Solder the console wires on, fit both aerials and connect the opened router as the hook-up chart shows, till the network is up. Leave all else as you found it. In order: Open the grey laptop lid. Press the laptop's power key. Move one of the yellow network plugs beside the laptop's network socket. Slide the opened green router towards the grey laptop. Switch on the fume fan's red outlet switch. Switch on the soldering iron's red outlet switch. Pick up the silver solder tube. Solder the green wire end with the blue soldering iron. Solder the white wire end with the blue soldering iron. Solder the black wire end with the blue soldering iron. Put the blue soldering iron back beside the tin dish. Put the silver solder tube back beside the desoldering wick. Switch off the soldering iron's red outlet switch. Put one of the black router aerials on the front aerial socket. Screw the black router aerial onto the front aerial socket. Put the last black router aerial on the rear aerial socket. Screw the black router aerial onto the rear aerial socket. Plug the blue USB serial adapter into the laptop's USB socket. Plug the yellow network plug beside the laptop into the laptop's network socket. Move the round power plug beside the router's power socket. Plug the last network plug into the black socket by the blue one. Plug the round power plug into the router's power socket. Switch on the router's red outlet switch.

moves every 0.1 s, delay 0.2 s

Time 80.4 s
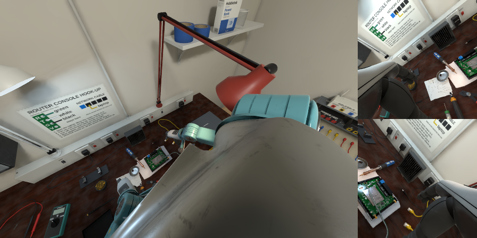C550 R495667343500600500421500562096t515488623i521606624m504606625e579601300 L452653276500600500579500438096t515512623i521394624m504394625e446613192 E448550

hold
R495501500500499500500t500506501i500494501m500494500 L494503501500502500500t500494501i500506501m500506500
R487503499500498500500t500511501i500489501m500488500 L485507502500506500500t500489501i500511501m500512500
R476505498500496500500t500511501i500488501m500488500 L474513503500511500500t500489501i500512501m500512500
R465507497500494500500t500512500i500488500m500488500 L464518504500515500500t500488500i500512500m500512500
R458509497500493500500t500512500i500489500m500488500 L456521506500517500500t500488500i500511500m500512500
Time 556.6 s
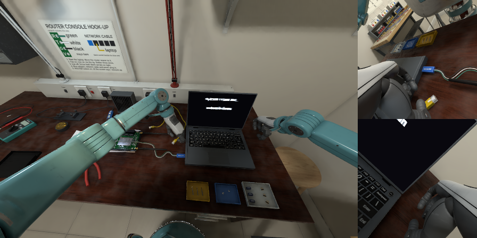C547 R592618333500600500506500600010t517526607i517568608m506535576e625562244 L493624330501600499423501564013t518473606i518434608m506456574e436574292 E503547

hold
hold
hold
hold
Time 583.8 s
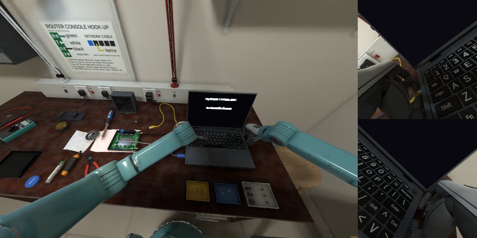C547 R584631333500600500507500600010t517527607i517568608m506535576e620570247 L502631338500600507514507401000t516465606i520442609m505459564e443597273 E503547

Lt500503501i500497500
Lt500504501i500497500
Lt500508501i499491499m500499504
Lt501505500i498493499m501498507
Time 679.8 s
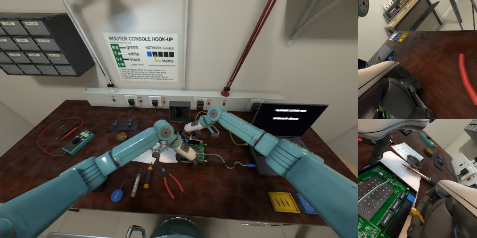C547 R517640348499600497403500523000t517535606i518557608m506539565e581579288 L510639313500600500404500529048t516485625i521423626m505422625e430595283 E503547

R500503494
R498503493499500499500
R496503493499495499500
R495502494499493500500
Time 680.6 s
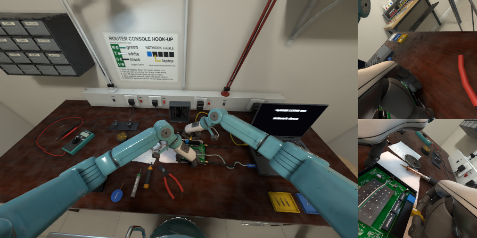C547 R517640346498600497404499527000t515536605i518558608m506539565e583580287 L510639312500600499404500529047t517484625i521423626m506421625e430595283 E503547

Lt493501500
R499502495499500500500
hold
hold
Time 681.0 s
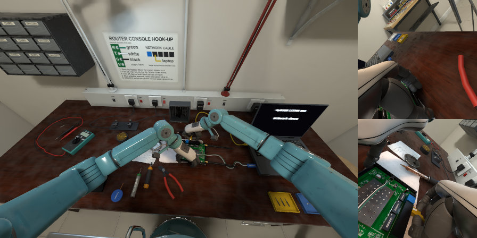C547 R518640346499600497404500528000t515536605i518558608m506539565e583580286 L510639312500600499404500529047t516484625i521423626m506421625e430595283 E503547

hold
hold
hold
hold
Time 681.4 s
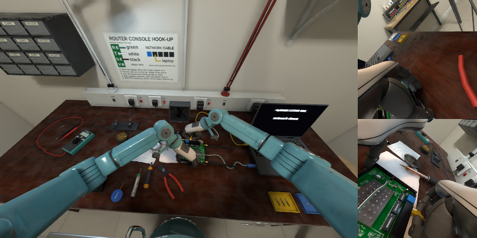C547 R518640346498600497404499529000t515536605i518558608m506539565e583580286 L510639312500600499404500529047t516484625i521423626m506421625e430595283 E503547

hold
hold
hold
hold
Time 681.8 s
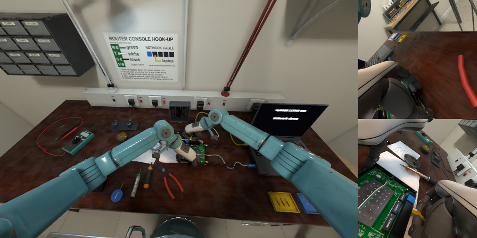C547 R518640346499600497404499529000t515536605i518558608m506539565e583580286 L510639312500600499404500529047t516484625i521423626m506421625e430595283 E503547

hold
hold
hold
hold
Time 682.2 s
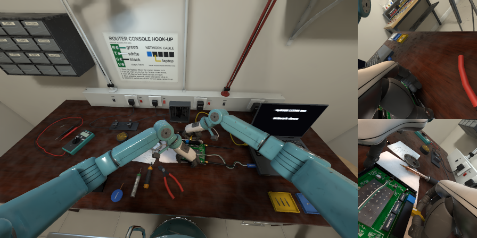C547 R518640346499600497404499529000t515536605i518558608m506539565e583580286 L510639312500600499404500529047t516484625i521423626m506421625e430595283 E503547

hold
hold
hold
hold
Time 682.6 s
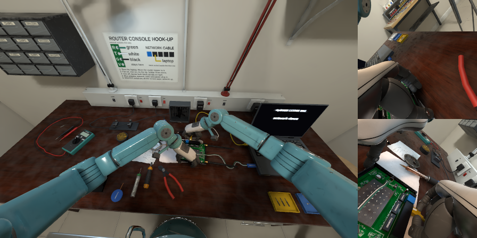C547 R518640346499600497404499529000t515536605i518558608m506539565e583580286 L510639312500600499404500529047t516484625i521423626m506421625e430595283 E503547

hold
hold
hold
hold
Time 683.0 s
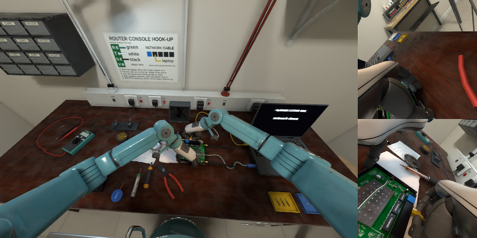C547 R518640346499600497404499529000t515536605i518558608m506539565e583580286 L510639312500600499404500529047t516484625i521423626m506421625e430595283 E503547

hold
hold
hold
hold
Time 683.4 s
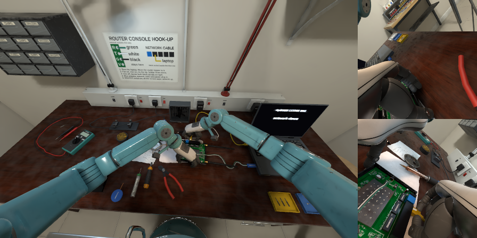C547 R518640346499600497404499529000t515536605i518558608m506539565e583580286 L510639312500600499404500529047t516484625i521423626m506421625e430595283 E503547

hold
hold
hold
hold
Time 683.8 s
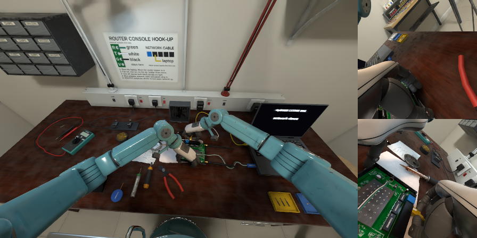C547 R518640346499600497404499529000t515536605i518558608m506539565e583580286 L510639312500600499404500529047t516484625i521423626m506421625e430595283 E503547

hold
hold
hold
hold
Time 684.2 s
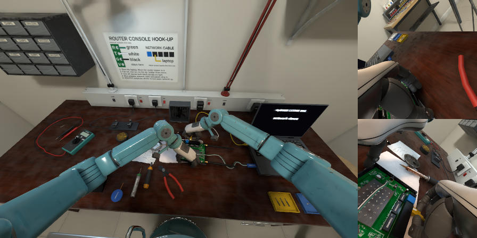C547 R518640346499600497404499529000t515536605i518558608m506539565e583580286 L510639312500600499404500529047t516484625i521423626m506421625e430595283 E503547

hold
R499502499
R499502503
R500501505
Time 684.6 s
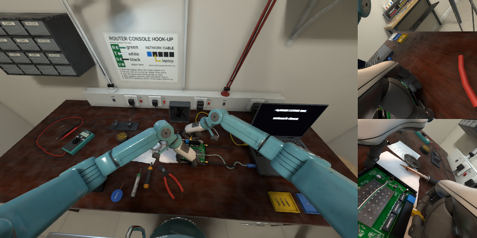C547 R518640346499600497404500529000t515536605i518558608m506539565e582580287 L510639312500600499404500529047t516484625i521423626m506421625e430595283 E503547

R500500506 Lt499502500
Lt501501500
Lt503501500
Lt501501500
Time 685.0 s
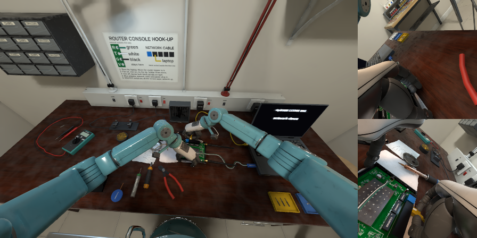C547 R518640348499600496404500528000t516535605i518557608m506539565e580580288 L510638313500600500404500528048t513485625i521423626m504422625e430595283 E503547

hold
Lt499500500
hold
Lt499500500
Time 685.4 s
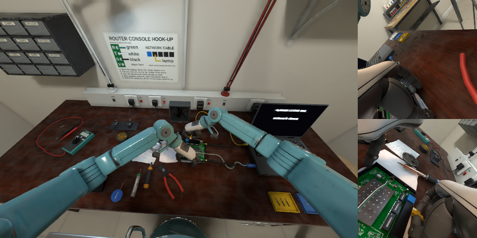C547 R518640348499600496404500528000t516535605i518557608m506539565e580580288 L510638313500600500404500528048t515486625i521423626m504422625e430595283 E503547

hold
hold
hold
hold
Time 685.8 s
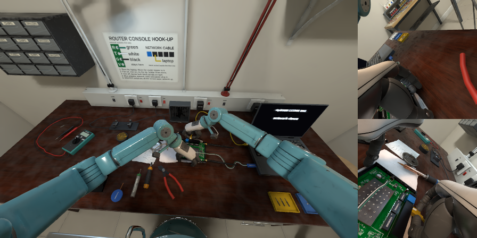C547 R518640348499600496404500528000t516535605i518557608m506539565e580580288 L510638313500600500404500528048t514486625i521423626m504422625e430595283 E503547

hold
hold
hold
Rt503512494i503487491
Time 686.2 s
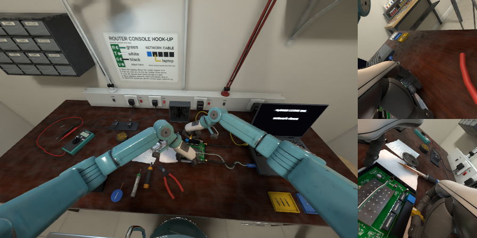C547 R518640348499600496404500528000t516535605i518557608m506539565e580580288 L510638313500600500404500528048t514486625i521423626m504422625e430595283 E503547

Rt501505498i501494497
Rt500499500i500501500
Rt500499500
Rt500498500i500502500
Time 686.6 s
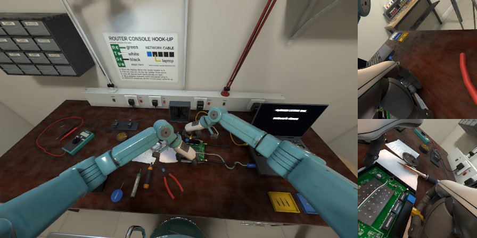C547 R518640349499600496404500528000t516535605i518558608m506539565e580580288 L510638313500600500404500528048t514486625i521423626m504422625e430595283 E503547

Rt500497500i500502500
Rt500494500i499506499m500500501
Rt500491500i499509499m500502505
Rt501494501i499507499m500503507
